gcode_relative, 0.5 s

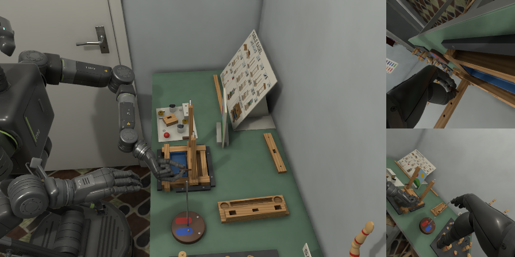R 370 -318 313, 38 18 -91, 82 38 42, 96, tips 15 -12 123, 21 106 124, 4 106 125, -13 107 122, -28 104 102. L 542 -84 92, 100 -5 -2, 6 87 50, 2, tips 14 -38 124, 24 -56 126, 6 -55 125, -11 -43 56, -22 -42 52. Base. Camera 535 -809 1021, 5 71 -71, 100 -7 0

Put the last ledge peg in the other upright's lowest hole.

T2 G91 G1 X13.3 Y0.2 Z-0.4 A0.0 B0.0 C0.0 S0.3
